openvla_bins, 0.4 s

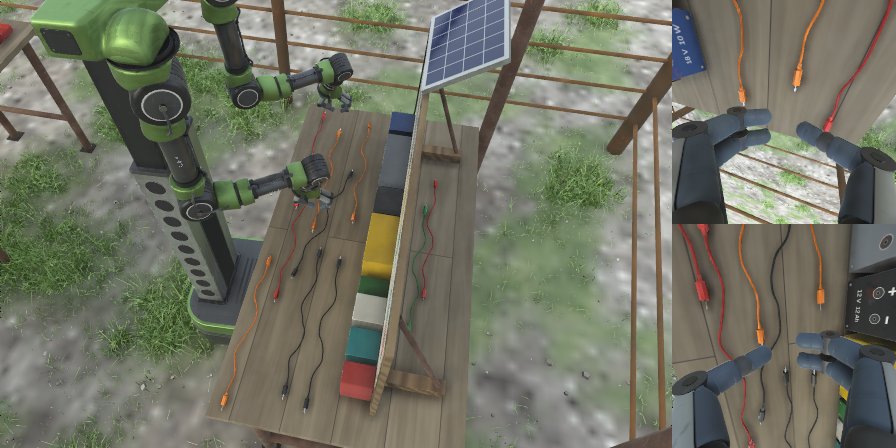R -59 -61 1598, 30 43 85, 94 -2 -33, 24, tips 0 -21 129, 12 20 131, -12 20 131. L 9 -444 1856, 27 43 86, -95 0 30, 24, tips 0 21 129, 12 -20 130, -12 -20 130. Base. Camera 2248, 0 -56 -83

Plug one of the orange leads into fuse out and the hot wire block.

129 128 129 128 128 128 49 128 128 128 128 128 128 128 128 128 129 128 129 128 128 128 49 128 128 128 128 128 128 128 128 128 174 184 119
